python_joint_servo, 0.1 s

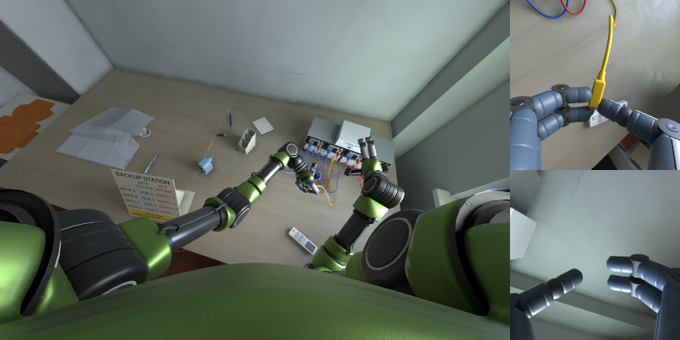R joints 37 -17 140 10 -68 -46, 491 -415 1166, 100 -7 0, 4 49 87, 25, tips 0 -22 129, 12 20 131, -12 20 131. L joints -40 30 56 67 -95 79, 392 -261 912, -30 -35 -88, -69 -56 46, 4, tips 0 10 129, 12 -11 131, -12 -10 130. Torso joints 703. Base. Head 0 62. Camera 98 -2 1690, 47 0 -88, 0 -100 0
right.servo_j([0.648, -0.292, 2.437, 0.168, -1.182, -0.808])
right.gripper.move(0.025)
right.move_thumb(0.000, -0.022, 0.129)
right.move_index(0.012, 0.020, 0.131)
right.move_middle(-0.012, 0.020, 0.131)
left.servo_j([-0.705, 0.527, 0.972, 1.171, -1.650, 1.377])
left.gripper.move(0.004)
left.move_thumb(0.000, 0.010, 0.129)
left.move_index(0.012, -0.011, 0.131)
left.move_middle(-0.012, -0.010, 0.130)
torso.move(0.703)
base.move(0.000, 0.000, 0.000)
head.move(-0.001, 1.081)

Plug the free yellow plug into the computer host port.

right.servo_j([0.668, -0.319, 2.431, 0.278, -1.337, -0.562])
right.move_middle(-0.012, 0.020, 0.130)
left.servo_j([-0.676, 0.676, 0.715, 1.319, -1.655, 1.240])
left.gripper.move(0.000)
left.move_thumb(0.000, 0.006, 0.126)
left.move_index(0.012, -0.006, 0.128)
left.move_middle(-0.012, -0.007, 0.128)
head.move(-0.002, 1.081)
